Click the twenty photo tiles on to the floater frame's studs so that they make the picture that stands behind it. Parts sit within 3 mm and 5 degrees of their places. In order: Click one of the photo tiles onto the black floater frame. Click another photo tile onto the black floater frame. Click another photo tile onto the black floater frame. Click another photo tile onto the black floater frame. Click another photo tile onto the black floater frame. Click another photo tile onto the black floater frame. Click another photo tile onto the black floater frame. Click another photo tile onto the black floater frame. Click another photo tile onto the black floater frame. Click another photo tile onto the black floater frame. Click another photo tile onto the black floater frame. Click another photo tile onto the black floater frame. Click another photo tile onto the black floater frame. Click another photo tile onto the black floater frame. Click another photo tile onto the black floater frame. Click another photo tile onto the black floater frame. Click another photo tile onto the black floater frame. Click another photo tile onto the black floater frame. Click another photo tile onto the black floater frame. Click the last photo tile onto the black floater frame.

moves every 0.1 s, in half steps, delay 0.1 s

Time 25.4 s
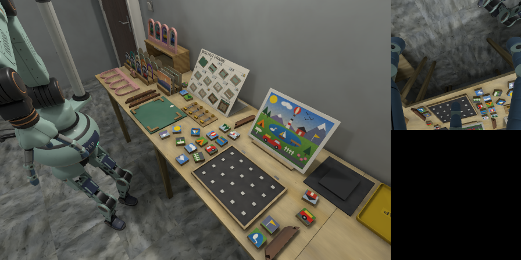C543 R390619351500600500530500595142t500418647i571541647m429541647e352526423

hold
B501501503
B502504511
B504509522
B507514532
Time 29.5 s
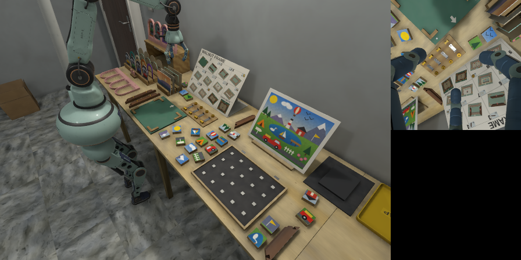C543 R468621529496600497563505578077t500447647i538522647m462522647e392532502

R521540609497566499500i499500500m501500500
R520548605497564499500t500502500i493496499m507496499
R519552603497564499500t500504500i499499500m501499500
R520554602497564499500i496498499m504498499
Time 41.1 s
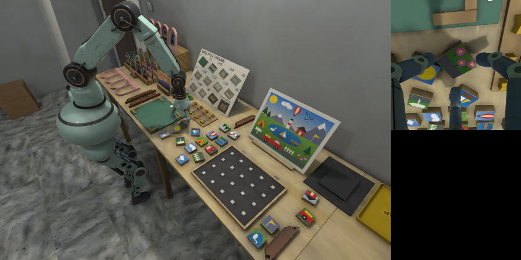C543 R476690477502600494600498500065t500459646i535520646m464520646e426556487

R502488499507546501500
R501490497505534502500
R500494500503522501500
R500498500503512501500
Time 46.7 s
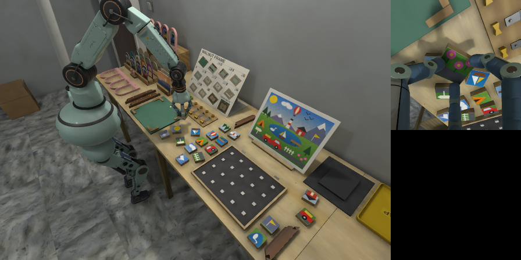C543 R476677475500600500593500463043t500474645i528514646m472514646e420549484

B496492500
B497492500
B497493500
B497494500
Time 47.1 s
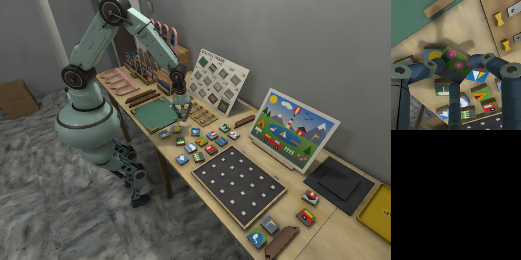C543 R477677471500600500593500463043t500474645i528514646m472514646e421549481

B498496500
hold
hold
hold
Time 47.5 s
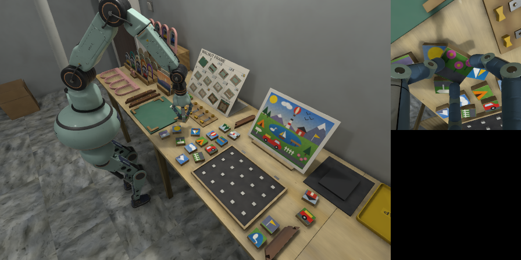C543 R477678470500600500593500463043t500474645i528514646m472514646e421549479

hold
hold
hold
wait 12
B498498500
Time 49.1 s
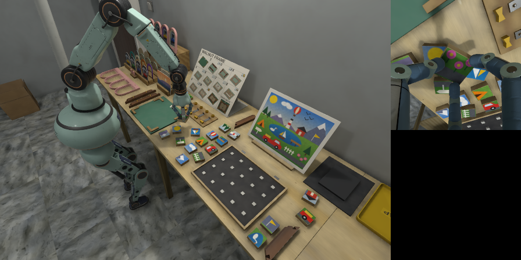C543 R477677470500600500593500463043t500474645i528514646m472514646e421549479

B492492500
B484485500
B477478500
B471472500
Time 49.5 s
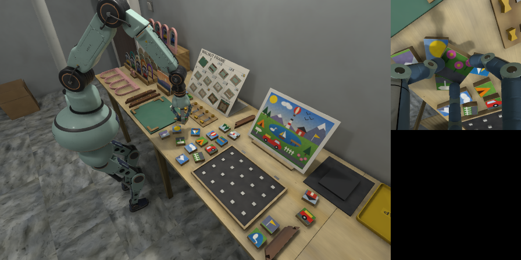C543 R475678464500600500593500463043t500474645i528514646m472514646e420549474

B468469500
B467468500
B469470500
B475475500
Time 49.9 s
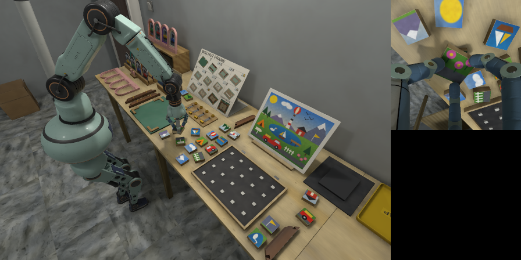C543 R471677445500600500593500463043t500474645i528514646m472514646e415549456

B482482500
B489490500
B496496500
B501497500
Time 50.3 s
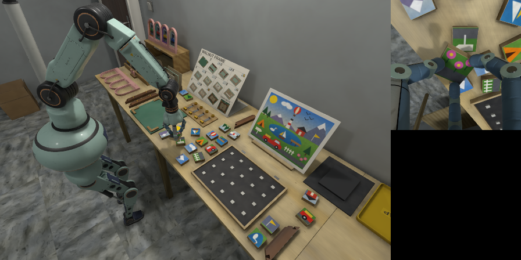C543 R468677435500600500593500463043t500474645i528514646m472514646e412549444

B502493500
B502487500
B501481500
B501476500
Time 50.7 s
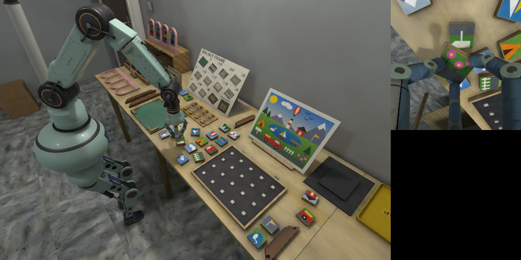C543 R471677433500600500593500463043t500474645i528514646m472514646e415549442

B502473500
B503470500
B503468500
B503465500
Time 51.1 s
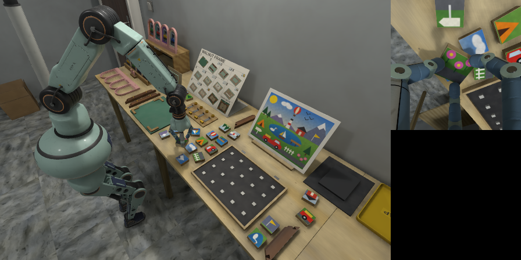C543 R478677423500600500593500463043t500474645i528514646m472514646e421549433

B503464499
B503464499
B503464500
B503465500
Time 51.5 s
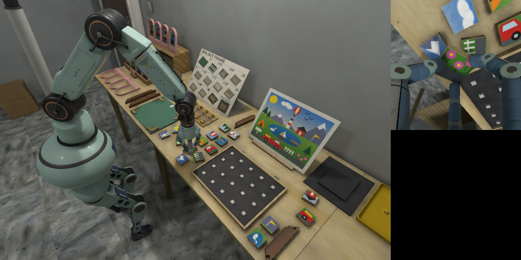C543 R488678410500600500593500462043t500474645i528514646m472514646e431549420

B503465500
B503467499
B502470499
B502474500
